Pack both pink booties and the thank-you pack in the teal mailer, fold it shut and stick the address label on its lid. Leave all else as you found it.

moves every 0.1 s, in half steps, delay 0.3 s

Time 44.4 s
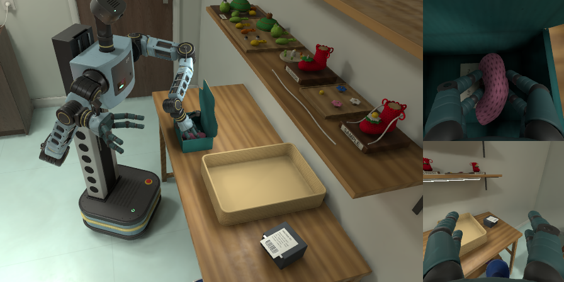C540 R445667452594507467467501405112t519434631i519566631m481566631r481434631e357728489 L494758565548587511522500403046t519532631i519470631m481470631r481531631e479680629

L479400529500490498500t500510500i500490500m500493500r500510500
L466404549500480498500
L453416569500468500500t500506500
L445426578502460500500
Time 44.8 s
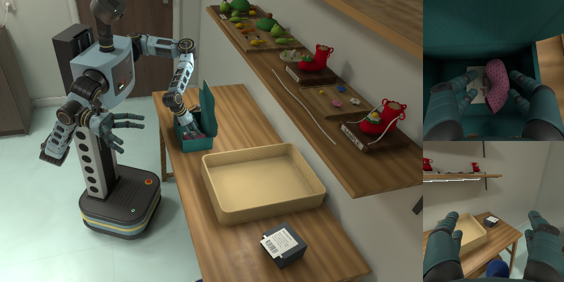C540 R445667452594507468467501405112t519434631i519566631m481566631r481434631e357728489 L494747566549587511522500403056t519536631i519464631m481463631r481536631e479673632

L445440576502460500500
L453452566502466500500i500499500e494462523
L467468545502476500500e494466513
Le495476505
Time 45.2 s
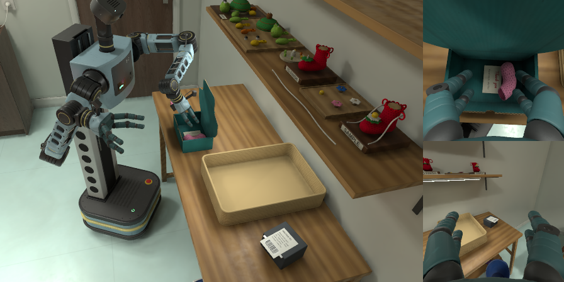C540 R445667452594507468467501405112t519434631i519566631m481566631r481434631e357728489 L487734575547587518537499407071t519544631i519457631m481456631r481543631e479667638

hold
hold
L499498504
hold
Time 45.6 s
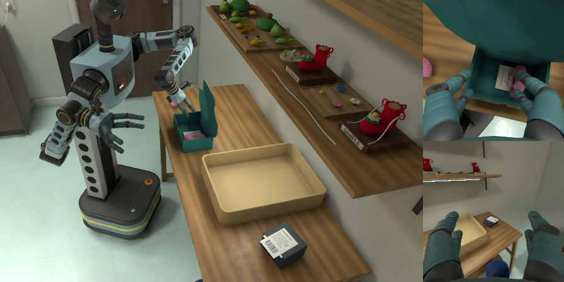C540 R445667452594507468467501405112t519434631i519566631m481566631r481434631e357728489 L482729582544587524548500412071t519544631i519456631m481456631r481543631e479663640

hold
hold
B499497503
B496490513
B493479529
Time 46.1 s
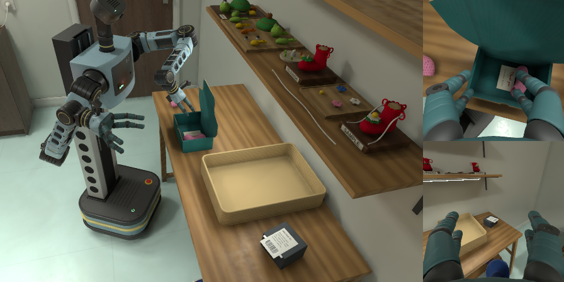C540 R445667452594507468467501405112t519434631i519566631m481566631r481434631e357728489 L482729582544587525549500413071t519544631i519456631m481456631r481543631e479663640

B489467544
B486456556
B484449566
B483444573
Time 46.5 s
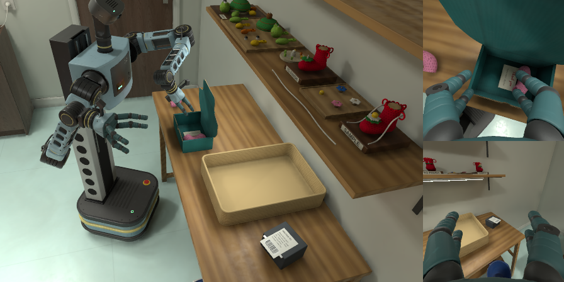C540 R451667451596507474474501403112t519434631i519566631m481566631r481434631e360728481 L479729584542587527555500417071t519544631i519456631m481456631r481543631e471663640

B483441576
B483441576
B483444573
B484450566
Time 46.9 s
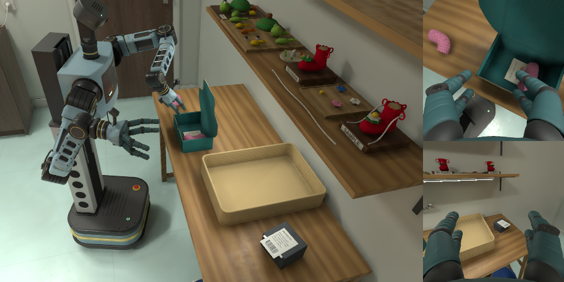C540 R466667446600507494494501400112t519434631i519566631m481566631r481434631e372728458 L467729582535587536571500429071t519544631i519456631m481456631r481543631e448663637

B487457556
B490466544
B493477530
B496490514
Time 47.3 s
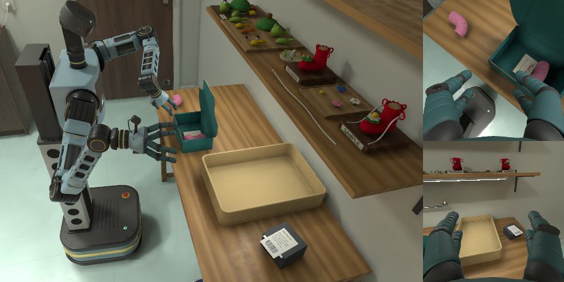C540 R482667445599507514514501401112t519434631i519566631m481566631r481434631e387727440 L456729579528586542583500444071t519544631i519456631m481456631r481543631e427663630

hold
hold
hold
hold
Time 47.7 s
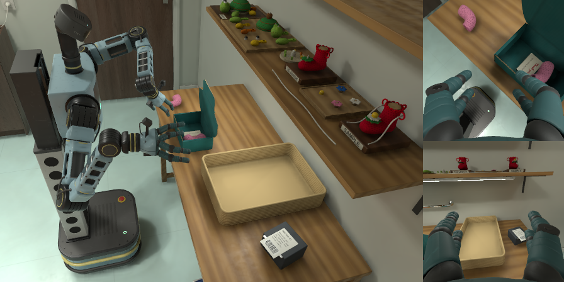C540 R487667446598507519519501402112t519434631i519566631m481566631r481434631e392727435 L454729578525586543586500449071t519544631i519456631m481456631r481543631e422663627

hold
hold
hold
hold
